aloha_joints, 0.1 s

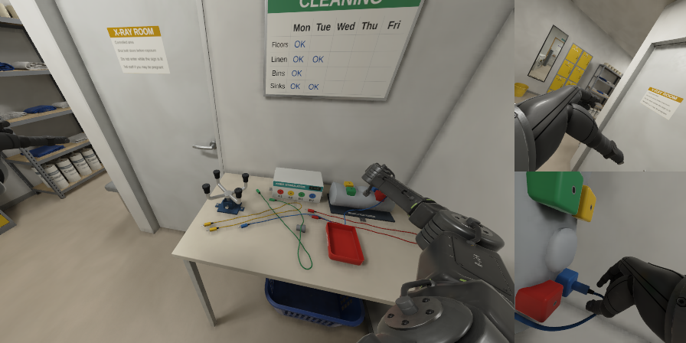R joints 23 74 -22 56 13 -42 3, 428 -828 158, -27 -83 -49, 95 -31 1, 17, tips 13 18 105, 12 59 105, 6 37 61, -8 34 55, -19 33 48. L joints 121 55 -101 125 23 -75 161, 579 174 494, 86 -48 -18, -51 -83 -23, 81, tips 13 10 103, 18 -89 104, 3 -89 105, -11 -90 102, -24 -88 86. Torso joints 774. Base. Head -28 33. Camera 132 -43 604, 74 -39 -55, -47 -88 0
[2.104, 0.958, -1.755, 2.180, 0.410, -1.317, 2.807, 1.00, 0.013, 0.010, 0.103, 0.018, -0.089, 0.104, 0.003, -0.089, 0.105, -0.011, -0.090, 0.102, -0.024, -0.088, 0.086, 0.404, 1.287, -0.376, 0.984, 0.235, -0.739, 0.046, 0.22, 0.013, 0.018, 0.105, 0.012, 0.059, 0.105, 0.006, 0.037, 0.061, -0.008, 0.034, 0.055, -0.019, 0.033, 0.048, 0.774, 0.000, 0.000, 0.000, -0.488, 0.575]

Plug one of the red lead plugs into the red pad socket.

[2.104, 0.958, -1.755, 2.180, 0.409, -1.317, 2.807, 1.00, 0.013, 0.010, 0.103, 0.018, -0.089, 0.104, 0.003, -0.089, 0.105, -0.011, -0.090, 0.102, -0.024, -0.088, 0.086, 0.428, 1.306, -0.308, 1.124, 0.448, -0.912, 0.067, 0.18, 0.012, 0.021, 0.105, 0.012, 0.058, 0.105, 0.005, 0.037, 0.062, -0.008, 0.034, 0.055, -0.018, 0.033, 0.050, 0.774, 0.000, 0.000, 0.000, -0.485, 0.578]
